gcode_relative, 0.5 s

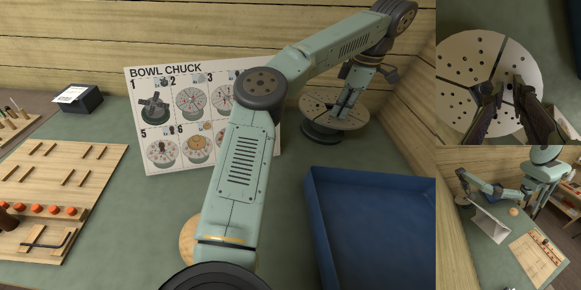R 730 -396 975, 0 0 -100, -85 52 0, 16. Base. Head -2 45. Camera 237 -3 1330, 71 -2 -71, -3 -100 0

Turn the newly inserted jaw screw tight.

G91 G1 X-2.5 Y3.6 Z-0.3 A0.0 B0.0 C64.0 S16.0
